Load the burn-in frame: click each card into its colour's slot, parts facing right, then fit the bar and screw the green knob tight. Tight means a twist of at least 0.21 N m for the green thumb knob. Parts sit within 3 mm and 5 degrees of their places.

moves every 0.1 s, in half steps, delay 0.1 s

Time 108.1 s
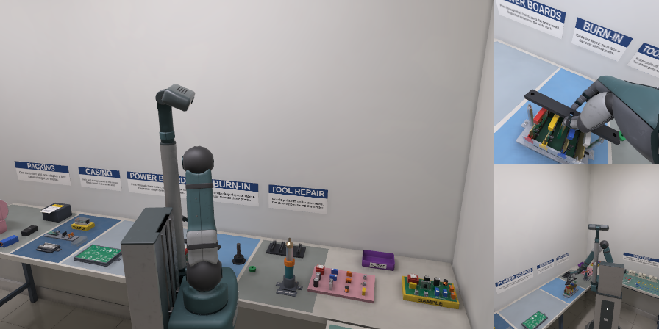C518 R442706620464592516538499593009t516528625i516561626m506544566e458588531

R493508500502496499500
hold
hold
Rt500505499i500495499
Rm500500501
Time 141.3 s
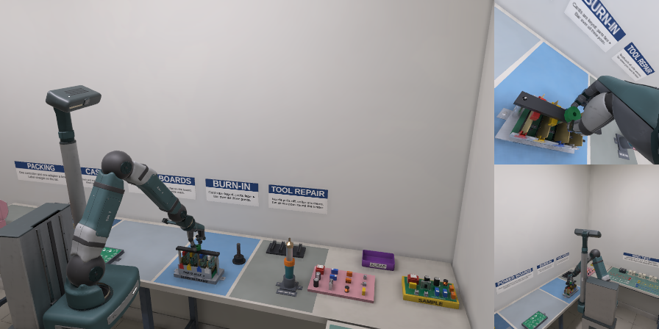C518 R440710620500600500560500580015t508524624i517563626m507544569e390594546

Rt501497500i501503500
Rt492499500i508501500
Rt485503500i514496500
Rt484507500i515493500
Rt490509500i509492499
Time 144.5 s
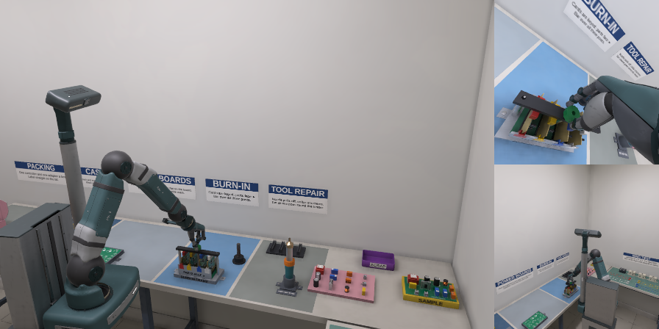C518 R440710620500600500560500580008t502529625i529559627m507545569e390593546

Rt515513497
Rt516513497i493486494
Rt517514497
hold
Rt513514497i498486495
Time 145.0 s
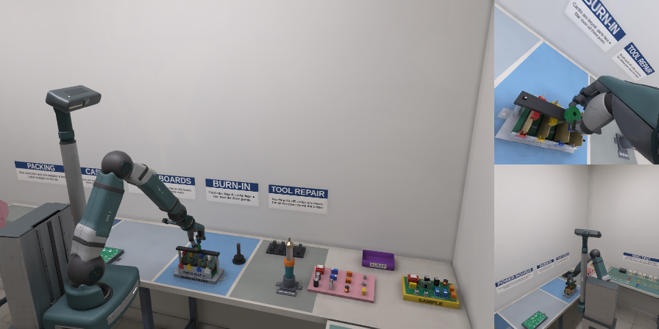C518 R440710620500600500560500580011t501527623i522561626m507545569e390594546

Rt511506500i498495498
Rt509496501i499505500
Rt509493501i499507500
Rt509494501
Rt505496500i498503500
Rt504498500i496501500
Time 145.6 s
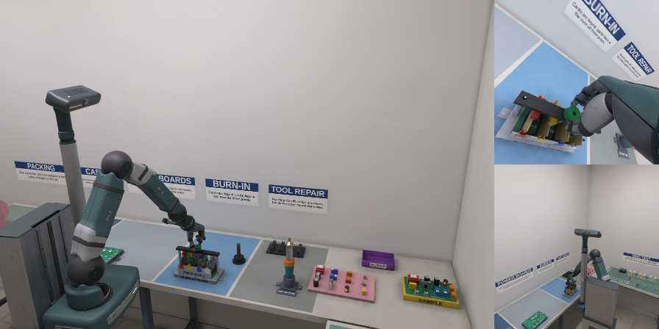C518 R440710620500600500560500580019t509521624i520567626m507545569e390594546

Rt503499500
Rt500501500i500501500m500500501
Rt501503500i499503499m500499504
Rt501503500m499499505
R500498500t502498500i498506499
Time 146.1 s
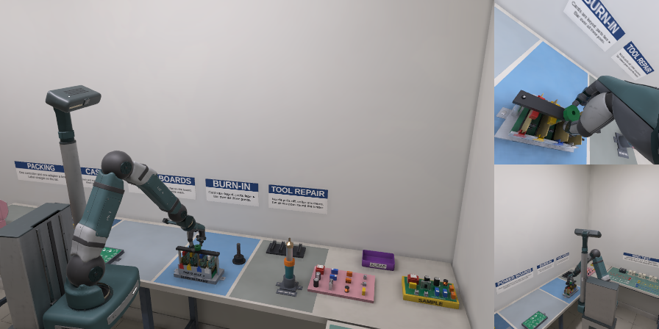C518 R440710620500600500560500580022t513520624i517570626m507544570e390594546

R499482498t501492500i499509500
R498462497
R490444485t500495500i500505500
R480436472
R472438459
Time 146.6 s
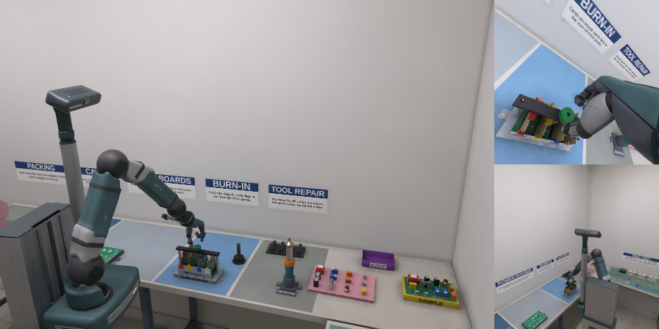C518 R440703618500600500560500580033t515514624i515579625m506543574e386591541

R464444451
R468454454
R474464462
R482476476
R489486486
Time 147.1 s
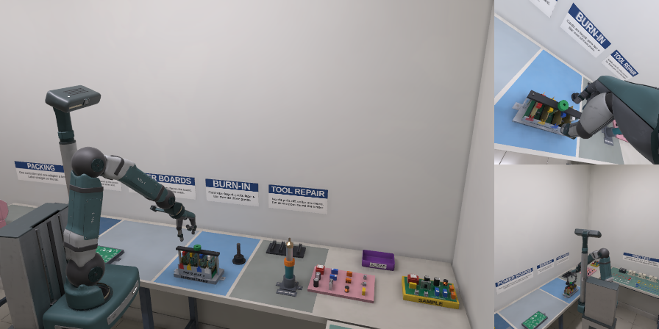C518 R432690607500600500560500580033t515513624i515580625m506543574e375585525

R495494492
hold
hold
hold
hold
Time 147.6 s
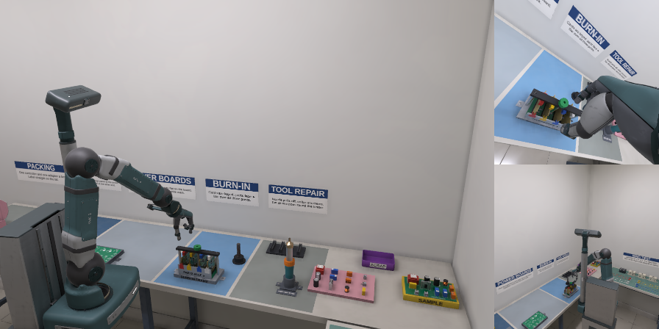C518 R430688605500600500560500580033t515513624i515580625m506543574e372584523

hold
hold
hold
hold
hold
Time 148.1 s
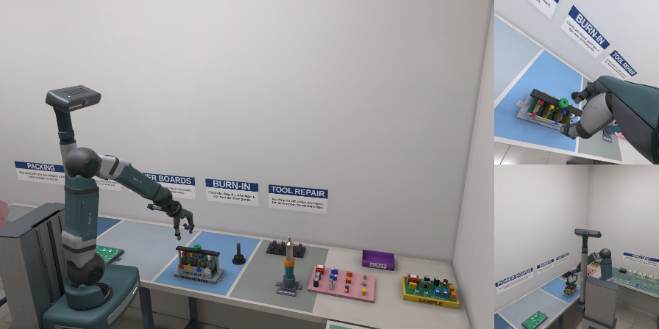C518 R430688605500600500560500580033t515513624i515580625m506543574e372584523

done
